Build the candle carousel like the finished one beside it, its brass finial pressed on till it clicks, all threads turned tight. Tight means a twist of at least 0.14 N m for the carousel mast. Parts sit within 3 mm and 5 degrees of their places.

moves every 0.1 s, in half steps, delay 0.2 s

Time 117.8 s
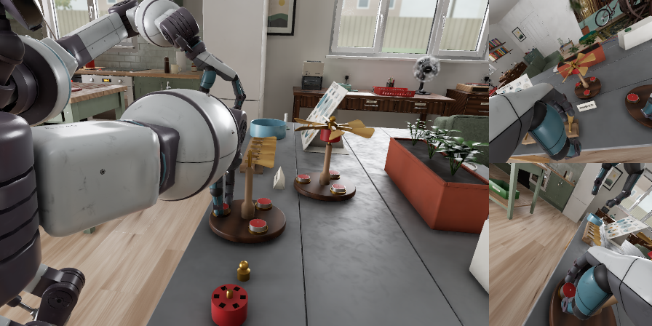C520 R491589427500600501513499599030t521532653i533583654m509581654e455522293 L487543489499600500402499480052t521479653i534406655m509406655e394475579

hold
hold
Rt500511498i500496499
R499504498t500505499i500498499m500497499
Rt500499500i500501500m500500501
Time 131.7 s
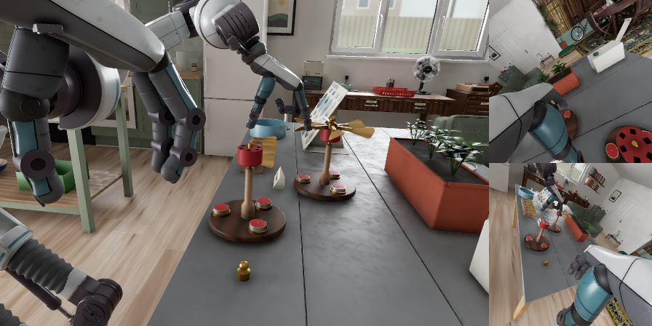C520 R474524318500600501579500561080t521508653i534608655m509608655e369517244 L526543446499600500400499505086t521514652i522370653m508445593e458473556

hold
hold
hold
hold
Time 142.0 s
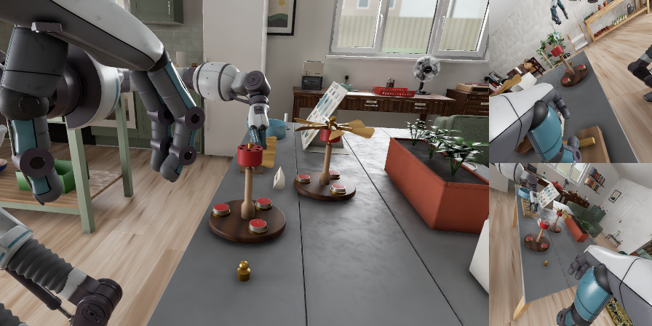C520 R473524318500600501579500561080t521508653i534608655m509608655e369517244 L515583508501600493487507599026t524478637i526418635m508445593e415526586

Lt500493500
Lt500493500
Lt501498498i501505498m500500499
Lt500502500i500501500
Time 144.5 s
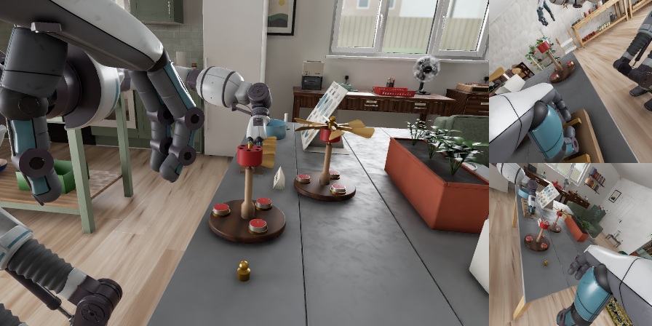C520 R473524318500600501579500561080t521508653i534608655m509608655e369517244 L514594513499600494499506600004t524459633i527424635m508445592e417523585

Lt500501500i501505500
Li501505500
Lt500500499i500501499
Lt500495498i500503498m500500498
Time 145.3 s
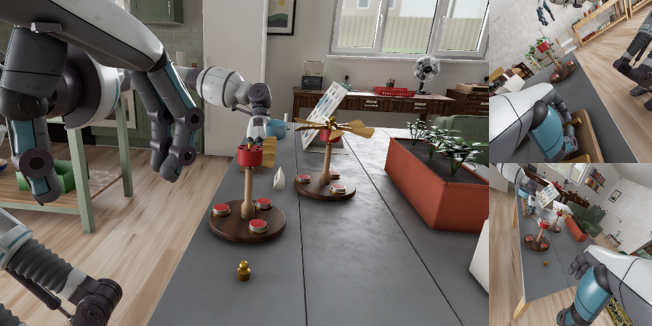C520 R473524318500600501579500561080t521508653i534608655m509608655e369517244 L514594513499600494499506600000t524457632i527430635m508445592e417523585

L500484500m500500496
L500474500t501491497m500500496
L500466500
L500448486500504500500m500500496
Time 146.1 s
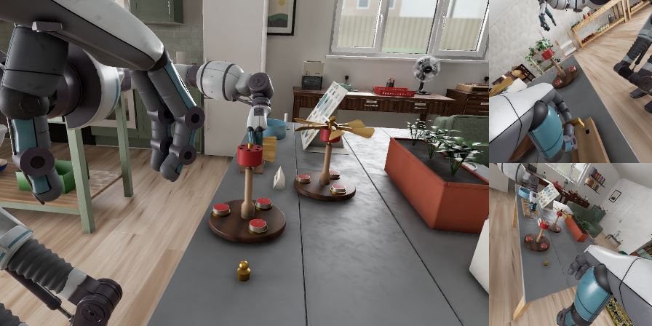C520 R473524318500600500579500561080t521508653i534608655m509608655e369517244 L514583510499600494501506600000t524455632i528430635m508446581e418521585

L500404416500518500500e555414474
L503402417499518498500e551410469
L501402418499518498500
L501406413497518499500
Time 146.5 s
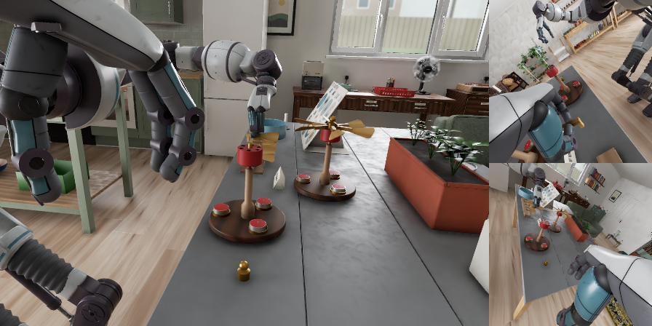C520 R474524318500600500579500561080t521508653i534608655m509608655e369517244 L514564495499600495513505599000t524455632i527430635m508445579e428505581

L502410411497518499500
L501438399497518499500
L501470385499518498500
L504494374500516500500
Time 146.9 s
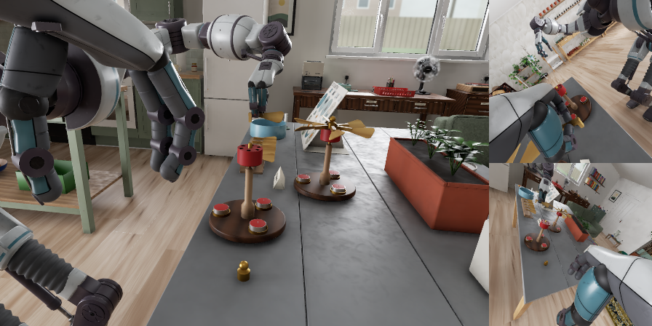C520 R473524318500600500579500561080t521508653i534608655m509608655e369517244 L515544477499600494525506597000t524455632i527430635m508445579e438487573

L506500370497516499500
L503500369497518499500e585468425
L503502372497518499500e591502431
L503502372497518499500e597526432
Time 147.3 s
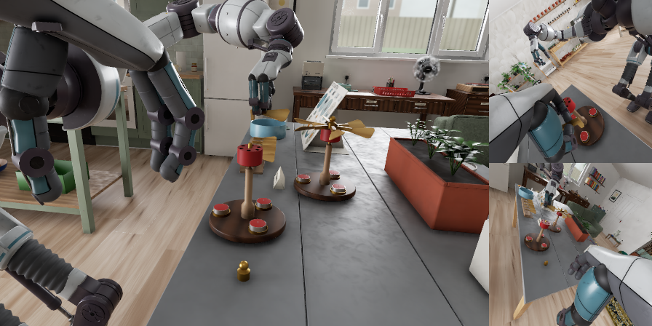C520 R474524318500600500579500561080t521508653i534608655m509608655e369517244 L515540453499600495536505593000t524455632i527430635m508445579e453473559

L505506375497516499500e596546435
L505522394496516498500e585550440
L504546426497512499500e568562458
L503544460497508499500e541548478
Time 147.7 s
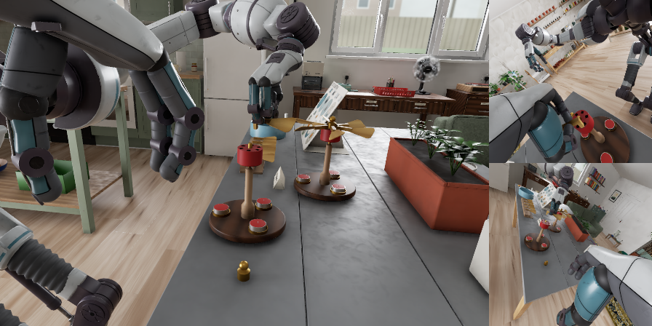C520 R473524318500600500579500561080t521508653i534608655m509608655e369517244 L515540430499600494547506588000t524455632i527430635m508445579e473475544

Le516526495
hold
hold
hold
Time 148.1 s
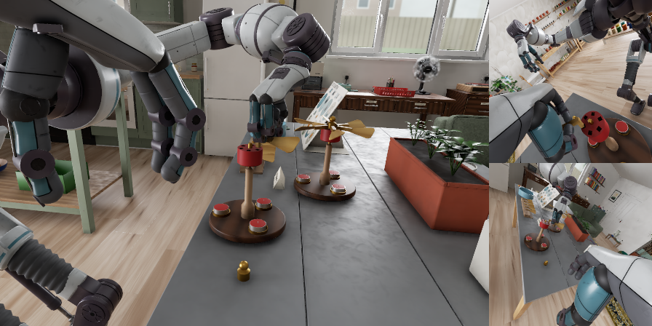C520 R474524318500600500579500561080t521508653i534608655m509608655e369517244 L516547416498600494554506584000t524455632i527430635m508445579e482483537

L502508499493502507500
L503514498490504514500
L503516501492502513500
L502512499
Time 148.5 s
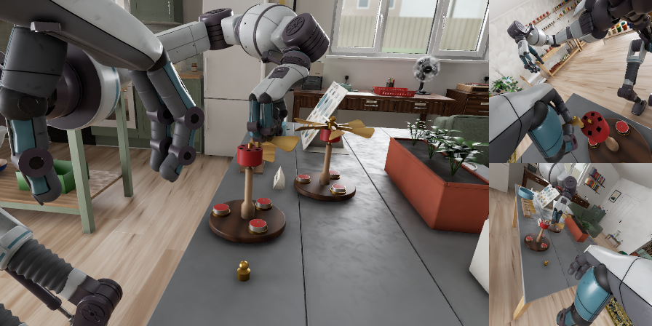C520 R473524318500600501579500561080t521508653i534608655m509608655e369518244 L516547416499600493554507584000t524455632i527430635m508445579e482484538

L499512498
L497512499
L500514500
L501516502
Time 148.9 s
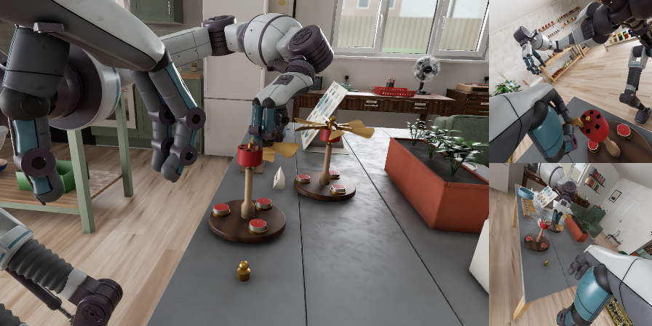C520 R474524318500600500579500561080t521508653i534608655m509608655e369518244 L516550416492599488554515583000t524455632i527430635m508445579e484488538

L500514500
L500510500
hold
hold
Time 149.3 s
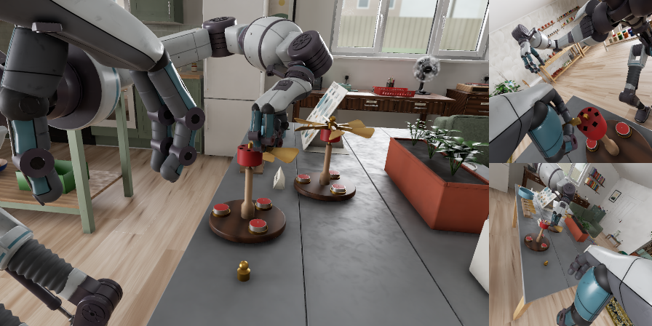C520 R474524318500600500579500561080t521508653i534608655m509608655e369518244 L516553416492599488554514583000t524455632i527430635m508445579e484489538

hold
L501500502500494500500t501496499i501505498
L503498505500486500500t501500500i500501500
L507498510500472500500t500501500i500499500
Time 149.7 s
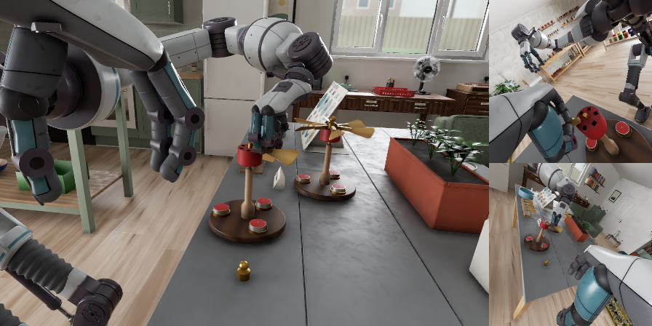C520 R473524318500600501579500561080t521508653i534608655m509608655e369518244 L516553416492599488554514583000t524455632i527430635m508445579e484489538

L508498516500456500500
L510500522500440500500t500501499i500499499
L509500528499430498500i500499499
L507500529501428497500t500504500i499496500
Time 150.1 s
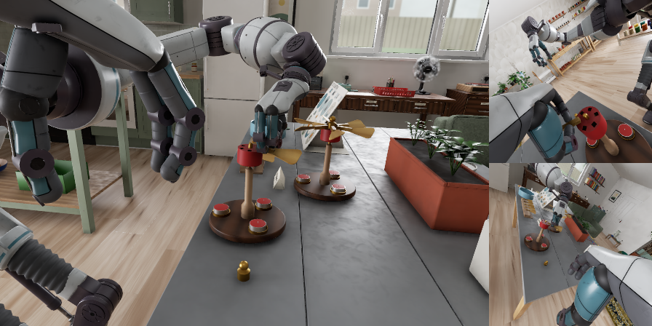C520 R474524318500600501579500561080t521508653i534608655m509608655e369518244 L517553417494599487538514591000t524457633i527429636m508445579e480488543

L503498527501432497500t500504500i499496500
L499498524501438497500t500502500m500500501
L498500523501442497500i500499500e441430512
L496500519501446497500t500499500m500501503e447420496
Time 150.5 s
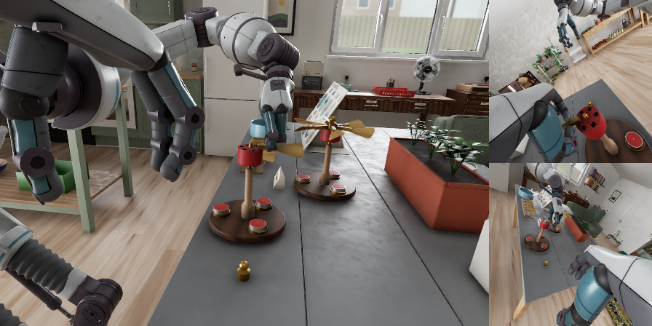C520 R473524318500600501579500561080t521508653i534608655m509608655e369518244 L519554423501599487492513599004t524459632i527425635m508445579e466480553

L495500518499452498500m500501503e451408477
L494498513500462500500m500501504
L495482515502478499500
L499464520
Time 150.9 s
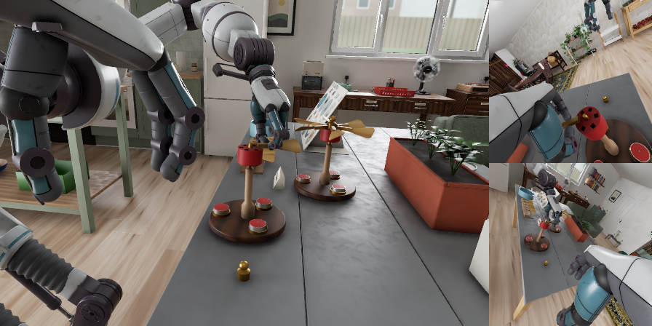C520 R474524318500600501579500561080t521508653i534608655m509608655e369517244 L519553427506599488456514589004t524460632i527424635m508446582e455464552

L500480555503506501500t500500501m500500503e461528547
L500516595503516501500i500499500m500500505e450558570
L499542620501520502500m500500506e446600593
L500548624501520502500m500499505e446630597
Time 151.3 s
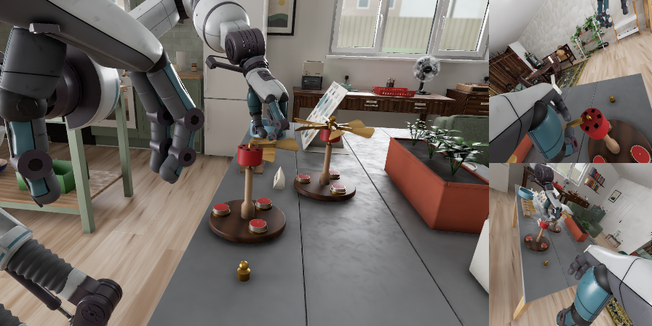C520 R473524318500600501579500561080t521508653i534608655m509608655e369517244 L518549430508599489448514584004t524459632i527424635m508446584e448459554

L500548624502520503500
L499550627504520502500m500499502
L497550628504520502500
L497550628506520501500m500500501
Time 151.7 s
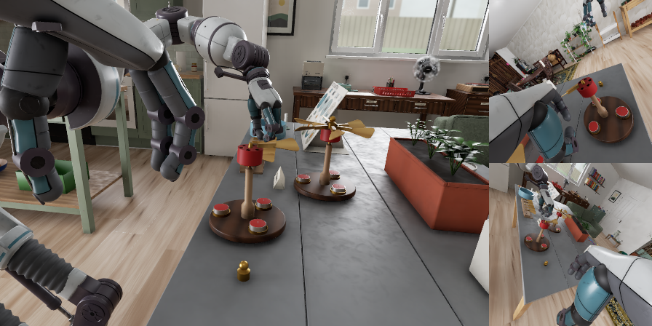C520 R474524318500600501579500561080t521508653i534608655m509608655e369517244 L518558457506599489461513591005t524459633i527423635m508446591e436483573

L497550628507520503500
L500550629507520503500
L500550629505520504500
L497550628504520502500
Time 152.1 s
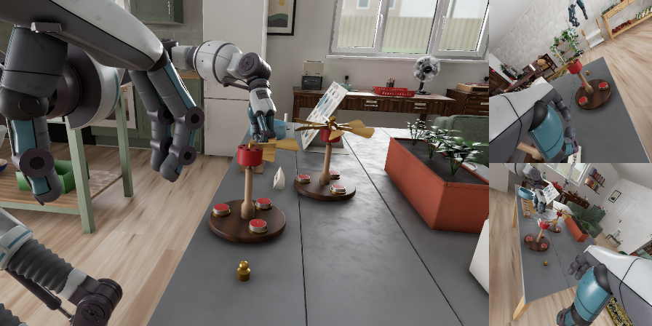C520 R473524318500600501579500561080t521508653i534608655m509608655e369517244 L517567482504599490474511596005t524459633i527423635m508445592e424508583

L497550628504520502500
L497550628507520503500
L499554620507520503500
L499560605507518503500
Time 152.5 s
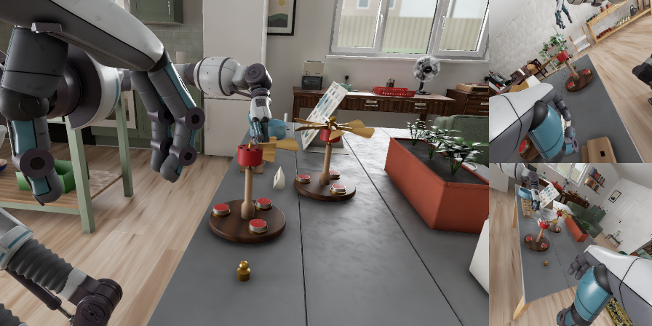C520 R474524318500600501579500561080t521508653i534608655m509608655e369517244 L516577507501600491487510599005t524459633i527423635m508445592e415526586

L500546569
L500522533504504502500
hold
hold
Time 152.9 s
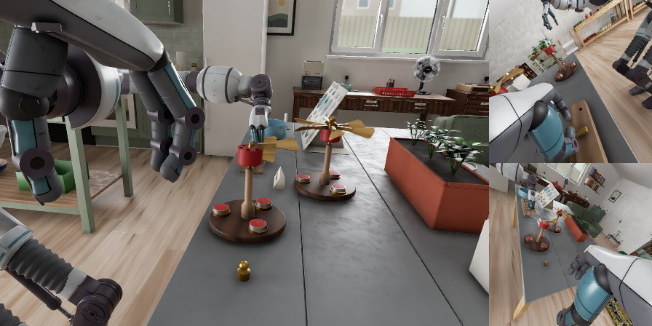C520 R474524318500600501579500561080t521508653i534608655m509608655e369517244 L516588528499600492498508600005t524459633i527423635m508445592e413530586

hold
L500508500502500499500
L499516498
L499524498
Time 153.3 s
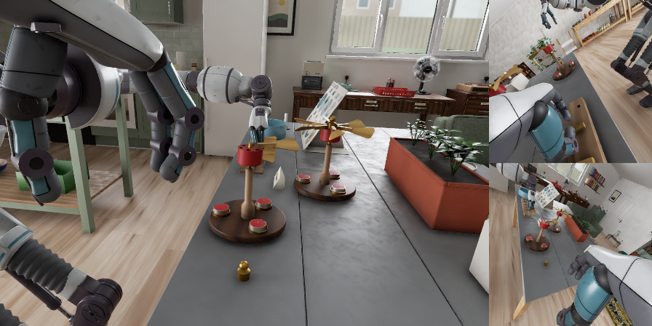C520 R473524318500600501579500561080t521508653i534608655m509608655e369517244 L516588529499600494499506600005t524459633i527423635m508445592e414529586

L500524500
L502522499
L502514499
L500506500
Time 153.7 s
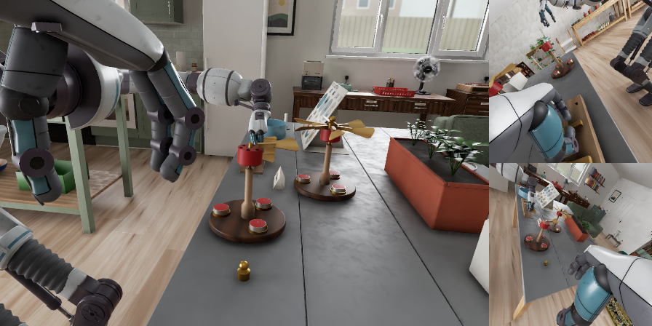C520 R473524318500600500579500561080t521508653i534608655m509608655e369517244 L516592529499600494499506600005t524459633i527423635m508445592e414529586

Lt500501500
L500504500
Lt500501501
hold
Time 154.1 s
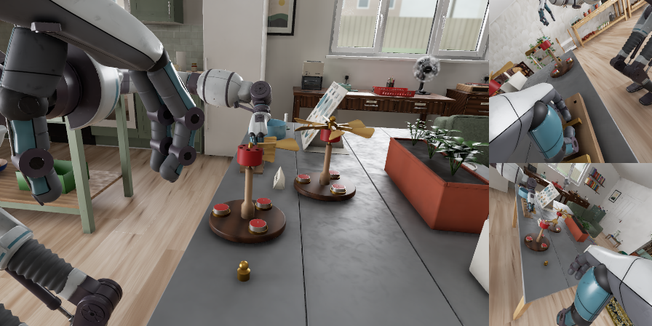C520 R473524318500600501579500561080t521508653i534608655m509608655e369517244 L516594528499600494499506600004t524459633i527423635m508445592e414529586

Lt500498501i500503500
Lt500496501i500505500
hold
Lt500497500i501505500
Lt500502500i501505500
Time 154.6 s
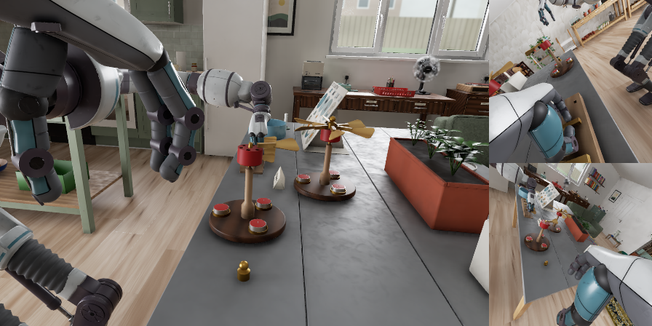C520 R473524318500600501579500561080t521508653i534608655m509608655e369517244 L516594529499600494499506600001t524457633i527427635m508445592e414529586

Lt500501500i500501500
Lt500496498i500503498m500500498
Lt501491496i501506496m500501496
L498498501t501490496i501508496
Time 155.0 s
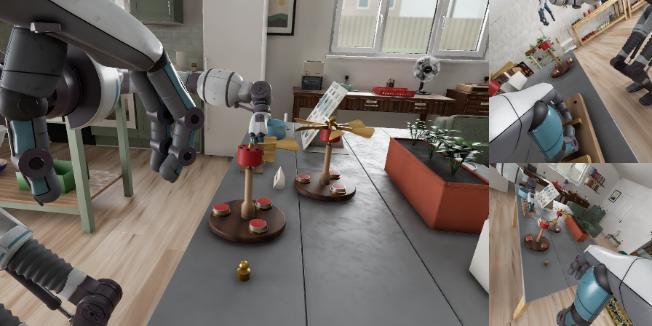C520 R473524318500600501579500561080t521508653i534608655m509608655e369517244 L516594528499600494499506600000t524458633i527430635m508445592e414529586

L500488500t501490496m500500496
L500476500i501509496m500500496
L500466500i502509496m500500496
L498454489502502499500m500500496
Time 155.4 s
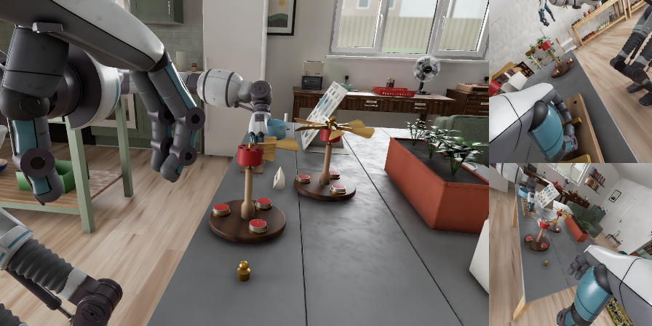C520 R474524318500600500579500561080t521508653i534608655m509608655e369517244 L516593529499600494499506600000t524455632i527430635m509446588e414529586

L499438469502506499500
L501422447500510500500m500500496
L501412425500514500500
L500410412500518500500i501509495m500500497
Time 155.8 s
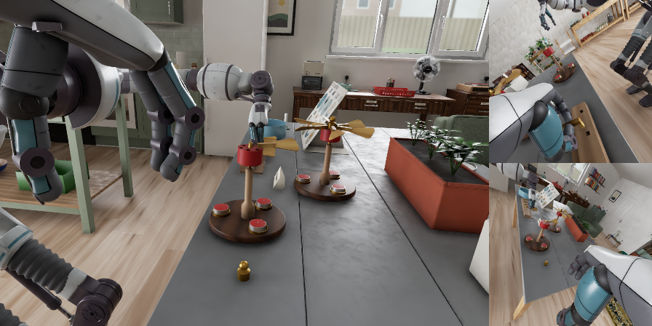C520 R473524318500600500579500561080t521508653i534608655m509608655e369517244 L516582525500600495501505600000t524455632i528430635m509446583e414529586

L499408407500518500500m500499498
L499408410497518499500
L499408410497516499500
L500410409497516499500
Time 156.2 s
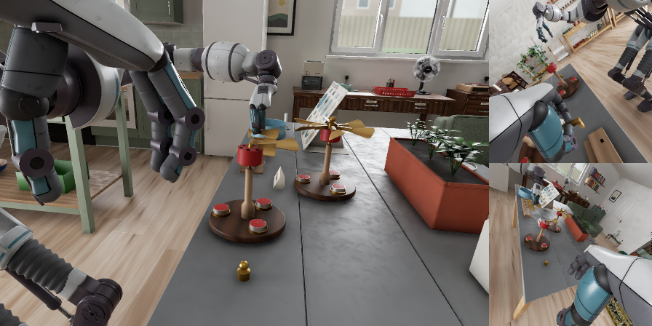C520 R474524318500600500579500561080t521508653i534608655m509608655e369517244 L516564508499600495513505599000t524455632i527430635m509445580e423509583

L501410406497518499500
L499424400497518499500
L498448391496518501500
L499472381497518502500
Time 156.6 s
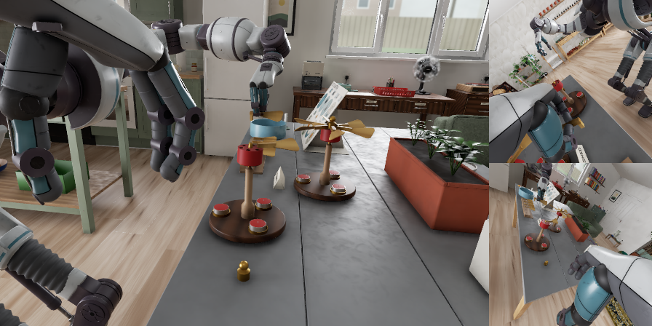C520 R473524318500600500579500561080t521508653i534608655m509608655e369517244 L516548492499600495523505597000t524455632i527430635m509445579e432489577

L501490373498518501500
L501500370497516499500
L500502369497516499500e581478438
L500502371497516499500e589516447
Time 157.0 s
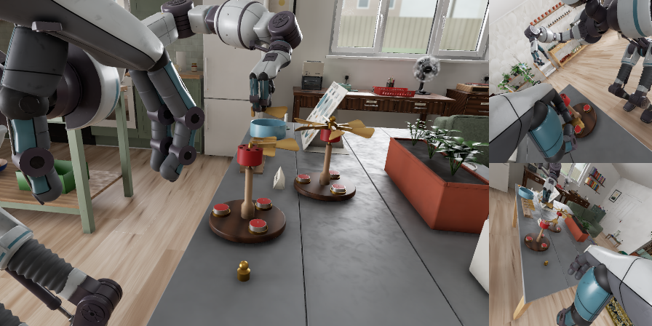C520 R473524318500600500579500561080t521508653i534608655m509608655e369517244 L516540465498600494537506593000t524455632i527430635m509445579e445474564

L500502371496518501500e594534446
L501502373494516499500e594538439
L503500372494516499500e594540432
L502514386497516499500e588554438
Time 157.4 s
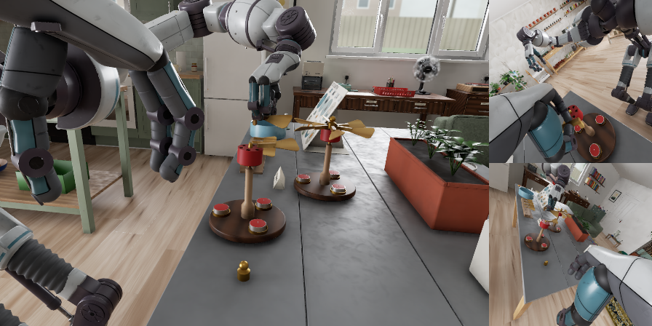C520 R473524318500600500579500561080t521508653i534608655m509608655e369517244 L515541438497600494548507587000t524455632i527430635m509445579e463473552

L501540413497514499500e573558448
L503548450497510499500e547550469
L502528482e520528490
L501508497497500499500
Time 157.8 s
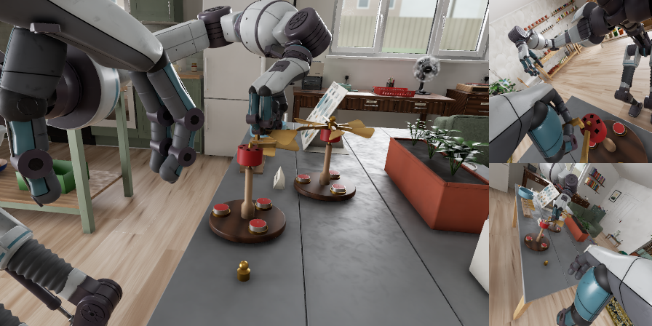C520 R474524318500600500579500561080t521508653i534608655m509608655e369517244 L515545417496600493557508582000t524455632i527430635m509445579e481482538

hold
hold
L503504501492500510500
L504510499485500517500e510554512
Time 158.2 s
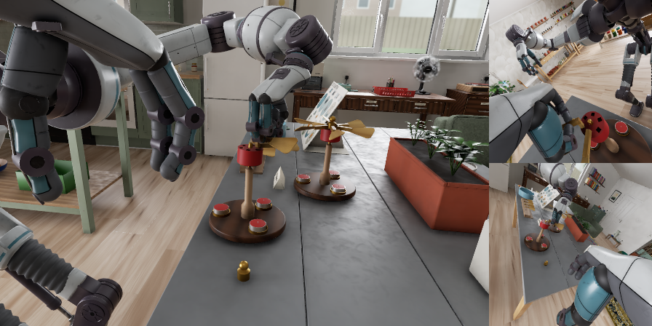C520 R473524318500600500579500561080t521508653i534608655m509608655e369517244 L516547416496600492558509581000t524455632i527430635m509445579e484485537

L504514502487500516500t502491497m500499499e512560511
L502514503e507540507
L500512500e502516503
L498512497e501508502
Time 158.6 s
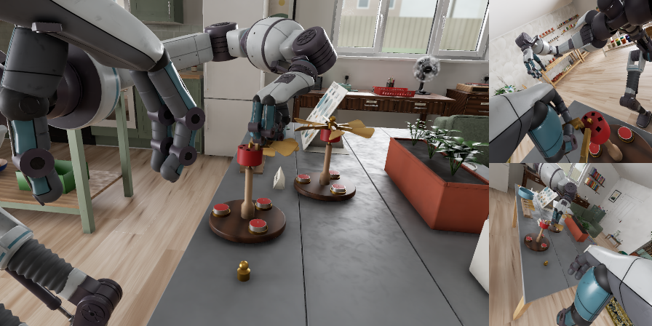C520 R474524318500600500579500561080t521508653i534608655m509608655e369517244 L516549415488598485557520580000t524455632i527430635m509444579e485493538

L499514498e501508502
L500514500
L501514502
L500510500
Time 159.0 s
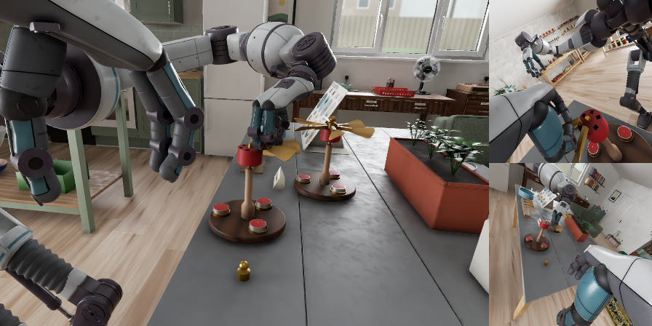C520 R473524318500600501579500561080t521508653i534608655m509608655e369517244 L515552415488598485557520580000t524455632i527430635m509444578e486496539

L500506500
hold
hold
hold
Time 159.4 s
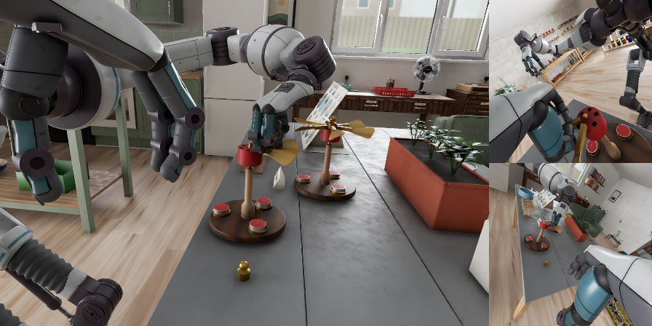C520 R473524318500600501579500561080t521508653i534608655m509608655e369517244 L516553415488598485557520580000t524455632i527430635m509444578e486497539

L501500502500494500500t501496498i501505497
L503498505500486500500t500501500i500501500
L507498510500470500500i500499500
L511500517500454500500
L512500526500436500500t500501500i500499500
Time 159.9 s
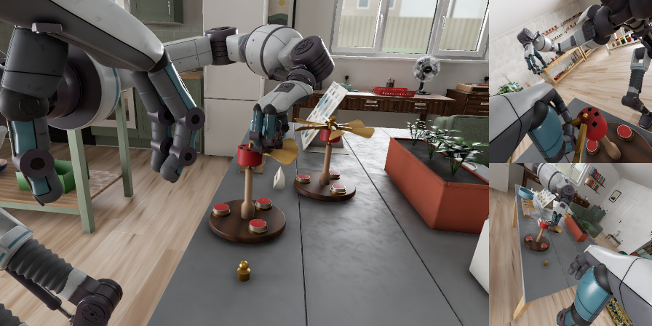C520 R474524318500600501579500561080t521508653i534608655m509608655e369517244 L516553416488598484551520584000t524456633i527430636m509444578e485496540

L511500531499426498500i500499500
L506498532499424498500t500504500i499496500
L502498529501428497500t500504500i499496499
L499498524501434497500i500497499
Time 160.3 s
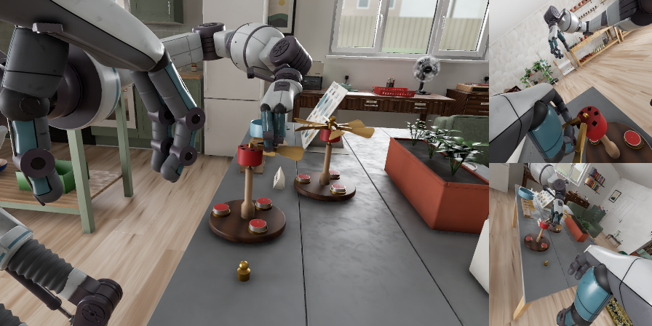C520 R474524318500600501579500561080t521508653i534608655m509608655e369517244 L519554421496598482510519598001t524457633i527428636m509444578e474493551

L497500521501444497500t500501500i500499500
L495500518499450498500i500501500
L495500518501454497500
L494498516501458497500m500500501e460418483
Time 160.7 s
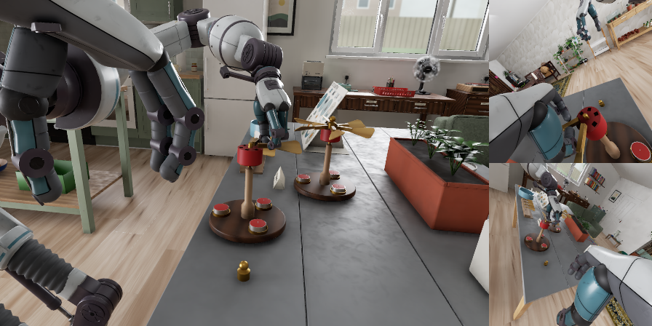C520 R473524318500600501579500561080t521508653i534608655m509608655e369517244 L519553425504598482472518594006t524461633i527424635m509444578e460482558

L493488514502468499500e466438489
L496466517e468468502
L501452538502498499500i500499500m500501503
L502456577503510501500t500499500m500501506
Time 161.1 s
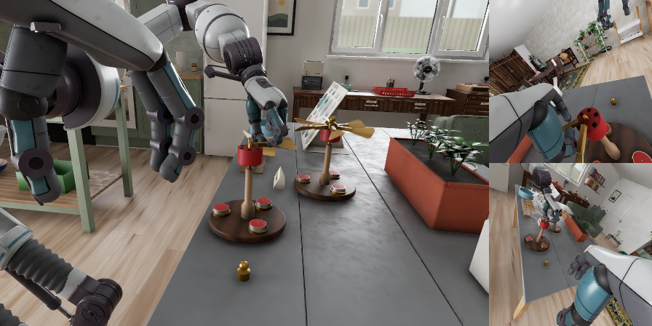C520 R473524318500600501579500561080t521508653i534608655m509608655e369517244 L518553428510598484447519583005t524460633i527425635m509444579e452467557

L502470613504514502500i500498500m500500507
L501478633502518503500m500500508
L500478636502518503500m500500507
L499478634502518503500m500501506
